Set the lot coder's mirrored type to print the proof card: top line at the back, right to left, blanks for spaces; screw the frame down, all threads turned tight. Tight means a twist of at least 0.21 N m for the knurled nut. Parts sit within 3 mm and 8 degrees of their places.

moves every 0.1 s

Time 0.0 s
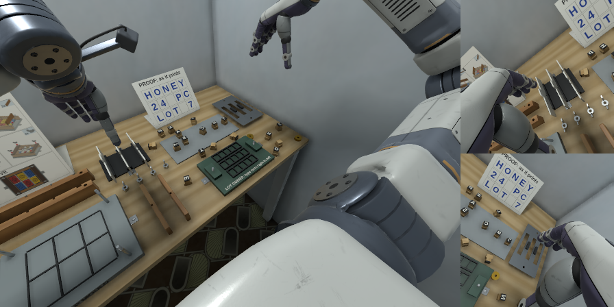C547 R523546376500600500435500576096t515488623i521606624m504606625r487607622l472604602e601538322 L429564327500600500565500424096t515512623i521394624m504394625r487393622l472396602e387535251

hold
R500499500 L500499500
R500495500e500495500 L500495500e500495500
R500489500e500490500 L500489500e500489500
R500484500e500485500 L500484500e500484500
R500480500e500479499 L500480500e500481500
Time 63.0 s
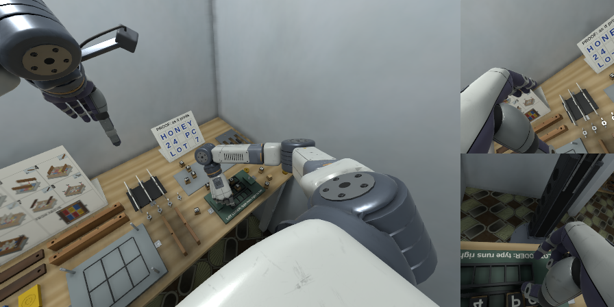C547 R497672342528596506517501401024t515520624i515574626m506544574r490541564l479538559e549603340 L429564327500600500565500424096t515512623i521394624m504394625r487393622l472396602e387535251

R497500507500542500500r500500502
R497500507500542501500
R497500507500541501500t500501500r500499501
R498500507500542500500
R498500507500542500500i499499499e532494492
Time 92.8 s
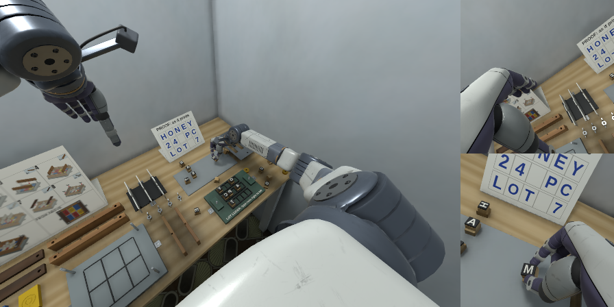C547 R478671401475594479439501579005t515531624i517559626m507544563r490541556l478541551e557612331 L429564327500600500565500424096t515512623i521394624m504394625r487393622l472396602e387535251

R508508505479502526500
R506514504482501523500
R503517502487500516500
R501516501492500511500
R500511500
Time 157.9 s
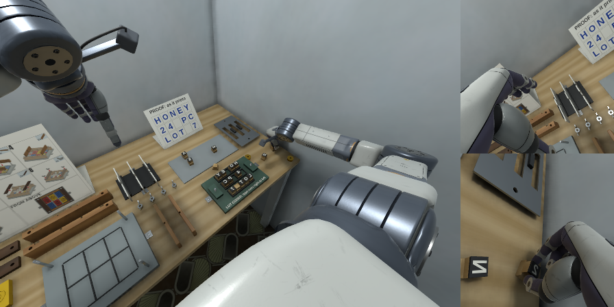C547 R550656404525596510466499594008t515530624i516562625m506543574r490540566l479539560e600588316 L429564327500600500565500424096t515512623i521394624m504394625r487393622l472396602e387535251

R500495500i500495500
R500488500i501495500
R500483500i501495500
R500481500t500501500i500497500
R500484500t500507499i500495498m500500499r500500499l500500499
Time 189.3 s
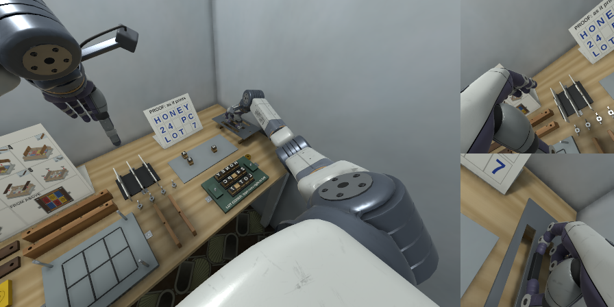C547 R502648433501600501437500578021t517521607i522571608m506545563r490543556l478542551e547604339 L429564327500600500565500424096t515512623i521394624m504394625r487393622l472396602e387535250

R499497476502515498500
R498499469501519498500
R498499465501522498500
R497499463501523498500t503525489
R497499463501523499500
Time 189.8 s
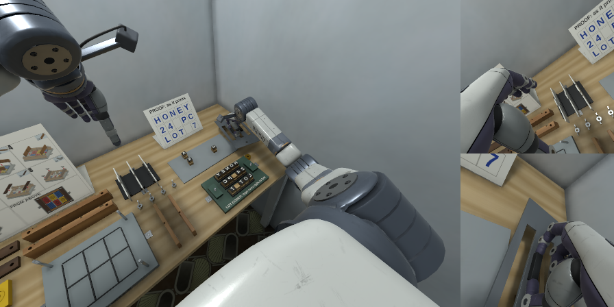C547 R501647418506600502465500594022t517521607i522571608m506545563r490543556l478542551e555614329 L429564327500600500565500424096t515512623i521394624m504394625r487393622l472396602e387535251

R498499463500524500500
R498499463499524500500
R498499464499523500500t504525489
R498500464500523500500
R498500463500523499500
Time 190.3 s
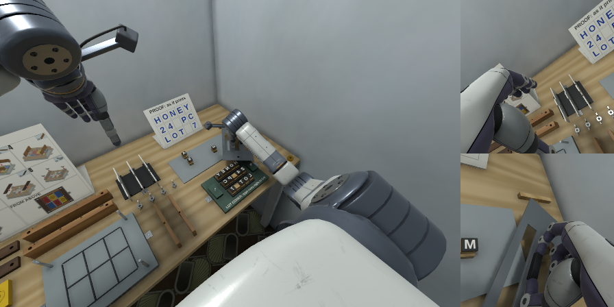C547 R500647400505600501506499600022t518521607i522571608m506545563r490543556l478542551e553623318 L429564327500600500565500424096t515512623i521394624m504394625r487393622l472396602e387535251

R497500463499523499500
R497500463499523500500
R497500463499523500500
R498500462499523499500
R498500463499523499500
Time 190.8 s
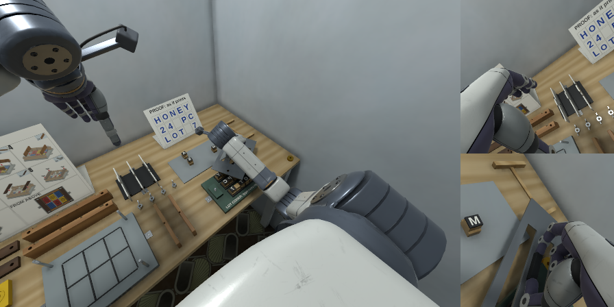C547 R499647381505600499545499590022t518521607i522571608m506545563r490543556l478542551e545630310 L429564327500600500565500424096t515512623i521394624m504394625r487393622l472396602e387535251

R497500464499523500500e470513476
R496499467499521500500e449518459
R497500468498520499500t504525489e439516450
R497501469498518499500e443509453
R498505476499514499500e465503467
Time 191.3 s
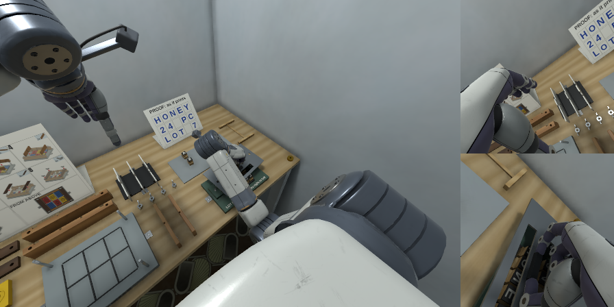C547 R499647365503600497574500567022t519521607i522571608m506545563r490543556l478542551e523637291 L429564327500600500565500424096t515512623i521394624m504394625r487393622l472396602e387535251

R499509484499509499500
R500508493499504499500
hold
hold
R498499499
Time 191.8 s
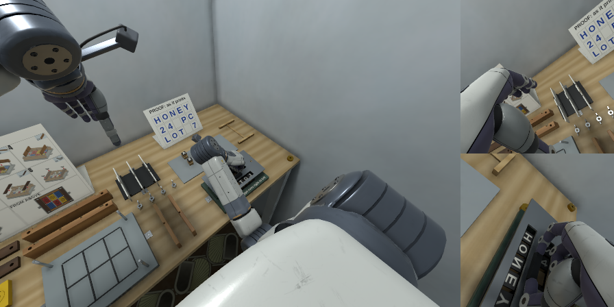C547 R498650360504600496579499561022t519521607i522571608m506545563r490543556l478542551e519638285 L429564327500600500565500424096t515512623i521394624m504394625r487393622l472396602e387535251

Rt505525489
R500499499499500499500
R500499499497500498500e489498498
R500499499496501497500e483497496
R499500498496501497500
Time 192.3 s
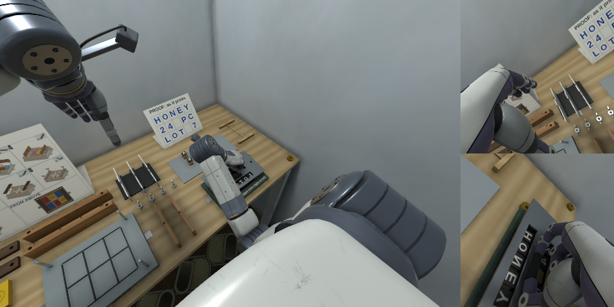C547 R498650360506600492580500561022t520521607i522571608m506545563r490543556l478542551e515637285 L429564327500600500565500424096t515512623i521394624m504394625r487393622l472396602e387535251

R500501498497500497500e493498499
hold
hold
hold
hold
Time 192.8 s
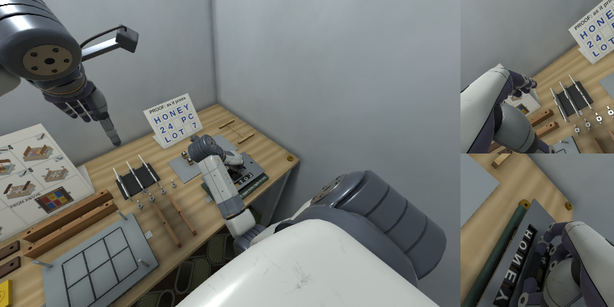C547 R498650359509599490580499561022t520521607i522571608m506545563r490543556l478542551e514637284 L429564327500600500565500424096t515512623i521394624m504394625r487393622l472396602e387535251

hold
R500500500498499499500
R500500501496497497500e494498501
R500500501496497497500
hold
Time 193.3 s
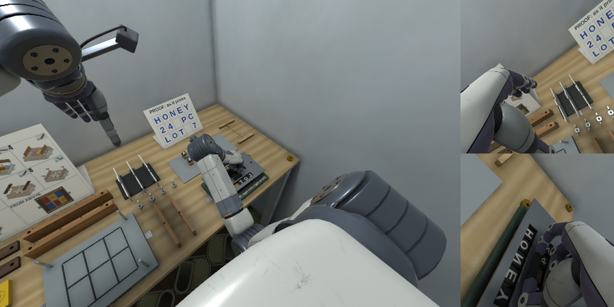C547 R498650359511598487578500563022t521521607i522571608m506545563r490543556l478542551e512636285 L429564327500600500565500424096t515512623i521394624m504394625r487393622l472396602e387535251

R501500500
R501501500
R501503500
R500505500e505502501
R500505500e507502502
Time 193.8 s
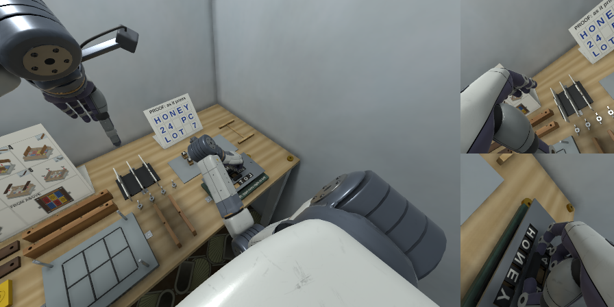C547 R499652360512598486578500563022t521521607i522571608m506545563r490543556l478542551e513636285 L429564327500600500565500424096t515512623i521394624m504394625r487393622l472396602e387535251

R500505500e507502502
R500505499e505501501
R500506500e505501500
R500505500e505501501
R500503500e505501502
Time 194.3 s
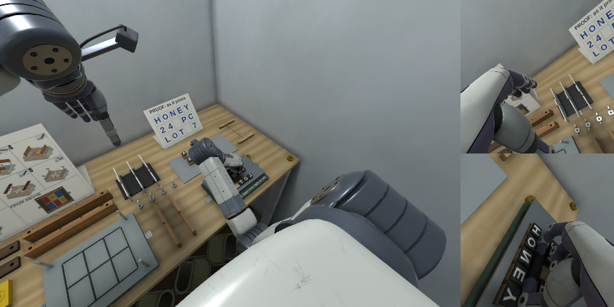C547 R499655360512598486578499563022t521521607i522571608m506545563r490543556l478542551e516637286 L429564327500600500565500424096t515512623i521394624m504394625r487393622l472396602e387535251

Re504501501
hold
hold
R500499500t504526489
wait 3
R500501500t503516494i498484492
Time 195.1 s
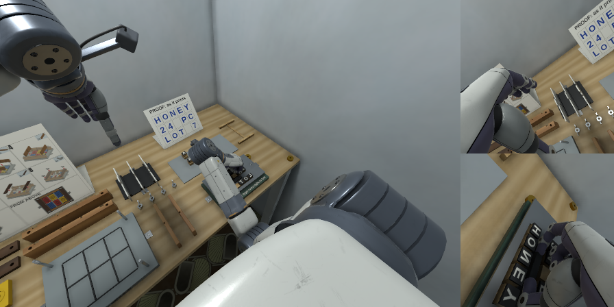C547 R499655360512598486578499563022t521521607i522571608m506545563r490543556l478542551e517637286 L429564327500600500565500424096t515512623i521394624m504394625r487393622l472396602e387535251

R500502500t500503499i499497499
Rt500498500i501502500
Rt500496500i502504500
Rt498493501i501507500m500499502r500499501l500499501
R500502500t497494501i499507501m500499505r500499502
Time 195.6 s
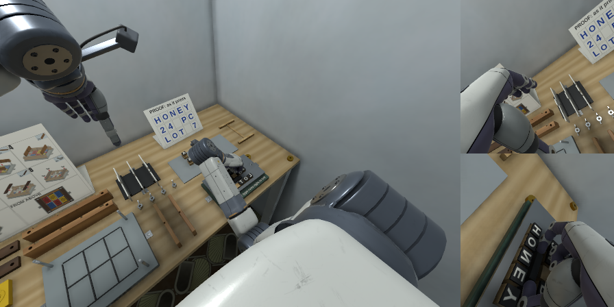C547 R499655360512598486578499563028t520516607i522575607m506545564r490543556l478541551e517637286 L429564327500600500565500424096t515512623i521394624m504394625r487393622l472396602e387535251

Rt497495501i496507501m500500506r500498506l501498505
Rt495497500i493505500m500500506r500499504l501499504
Rt495498500m500500506r500498507l501498504
R500501499t498501500i497499499m500499506r500499506l500499505
R500499499t500505500i500494499m500499502r500499503l500500503
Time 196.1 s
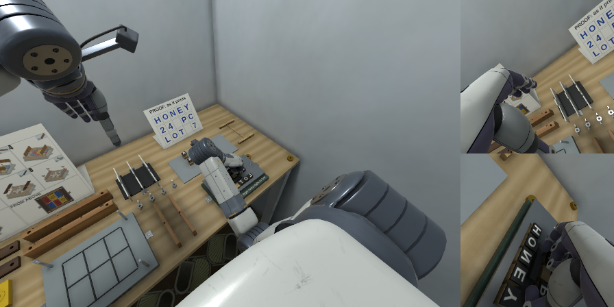C547 R499655360512598486578500563033t515514608i516581607m506544572r490540564l479539557e517637286 L429564327500600500565500424096t515512623i521394624m504394625r487393622l472396602e387535251

R500494500t501502499i500497500m500499502r500500502l500500502e494499498
R503489502500499499500t501501499m500500501l500500501e493498499
R507486504500495499500e500499502
R516487507499489499500
R529492512498481498500
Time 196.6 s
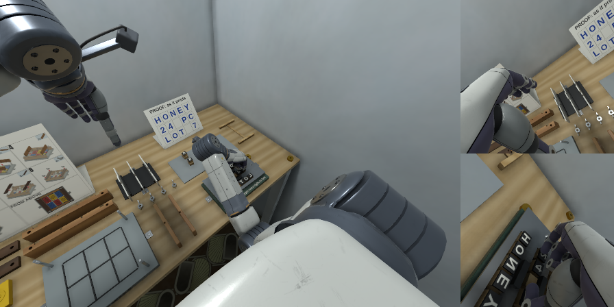C547 R503650362515598486571499571029t516516607i516578607m506544575r490540566l478539560e517637287 L429564327500600500565500424096t515512623i521394624m504394625r487393622l472396602e387535251

R541497517497474497500
R550499520497468495500
R555499522497464495500
R557499523498462494500e573496499
R557500523499462494500e576490496
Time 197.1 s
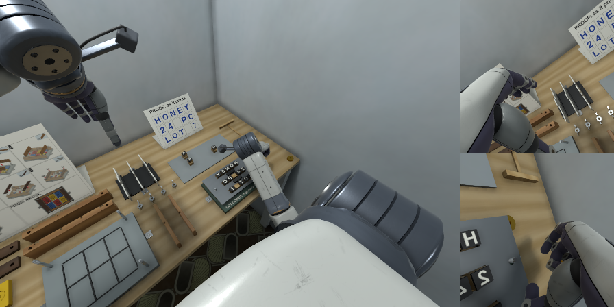C547 R530649373530595494519500598029t516516607i516578607m506544575r490540566l478539560e546638287 L429564327500600500565500424096t515512623i521394624m504394625r487393622l472396602e387535251

R557500522500462494500
R558502522500462494500
R558505522501462494500
R556510521502464495500
R551518519502468496500
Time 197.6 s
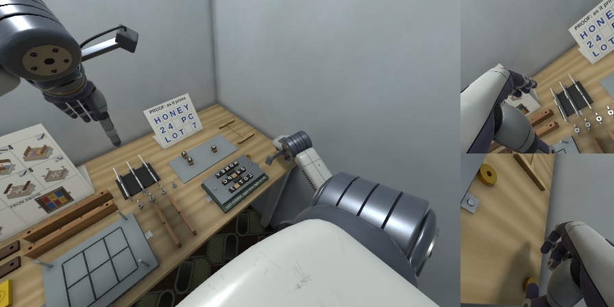C547 R558651384536592517455501589029t516516607i516578607m506544575r490540566l478539560e582626283 L429564327500600500565500424096t515512623i521394624m504394625r487393622l472396602e387535251

R544522516502473497500
R531519511502482498500
R519513506502489499500
R508508502
R502504500
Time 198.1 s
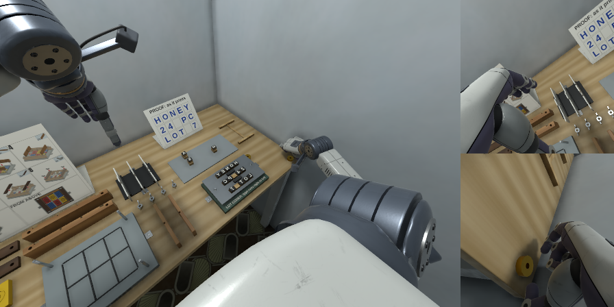C547 R569658389533590528435500576029t516516607i516578607m506544575r490540566l478539560e596615281 L429564327500600500565500424096t515512623i521394624m504394625r487393622l472396602e387535251

hold
R500501500
hold
hold
R500508500t500502500i500497500
R499514499t501505499i501495500
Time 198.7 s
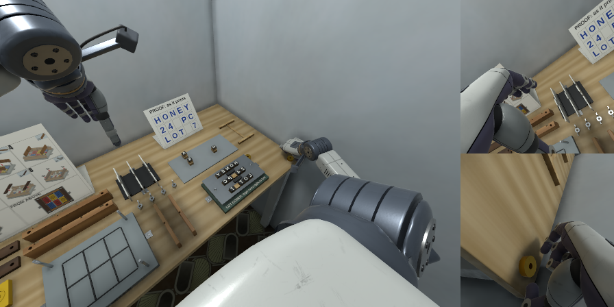C547 R569661389533590528435500576028t516517607i516576608m506544575r490540566l478539560e595615281 L429564327500600500565500424096t515512623i521394624m504394625r487393622l472396602e387535251

R500513499t501505500
R500508500t501505500i501495500
Ri500495500
Ri500495500
Ri500495501
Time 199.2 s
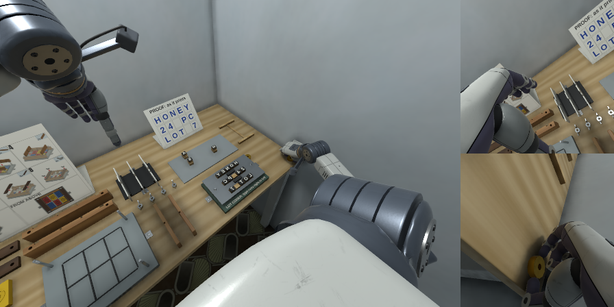C547 R569663389533590528435500576018t517523607i517569607m506544575r490540566l478539560e595616280 L429564327500600500565500424096t515512623i521394624m504394625r487393622l472396602e387535251

Rt500503500i500495501
Ri500495500
Rt501504500i501495500
Rt500499499i500499499
Rt500501499i500497499m500500499r500500499l501501499
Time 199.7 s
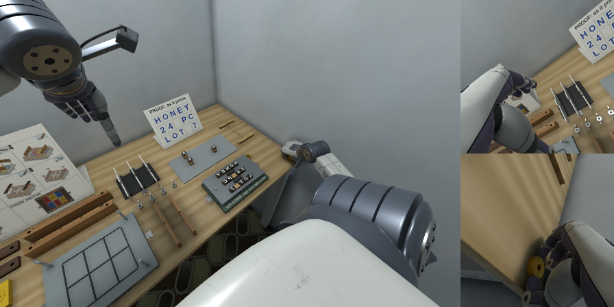C547 R569663389533590528435500576014t517525607i517566608m506544575r490540566l478539560e595616280 L429564327500600500565500424096t515512623i521394624m504394625r487393622l472396602e387535251

R501496500t500504498i501495497m500500497r500500497l501501497
R499488499500499500500t500506498i501494498
R494474499500498500500t500504499i501496499m500500497r500500497
R487465496500496500500t500502499m500500497r500500497l500500498
R473467492500492500500t500501500m500500497l500500498
